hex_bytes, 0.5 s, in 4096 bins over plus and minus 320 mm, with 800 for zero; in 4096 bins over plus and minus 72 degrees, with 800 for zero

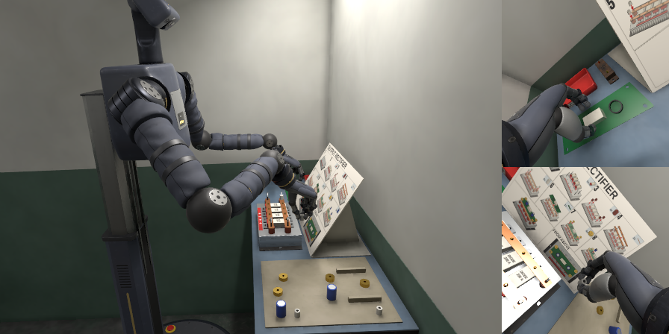R 141 489 953, 1 100 -1, 94 -1 34, 4, tips 16 37 124, 23 57 125, 5 57 125, -10 41 57, -22 41 52. L 175 577 1469, 0 100 0, -100 0 -1, 36, tips 15 -21 125, 24 -73 125, 6 -73 125, -10 -40 66, -22 -39 60. Base. Camera 1475, -1 32 95, 100 4 0

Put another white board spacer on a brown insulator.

A4680E7CD7E981157CFFF7FB8078008008008008008008007FA8067FA7FE8077F88008008008008008009F8800800800800800800800800800800800800800800800800800800
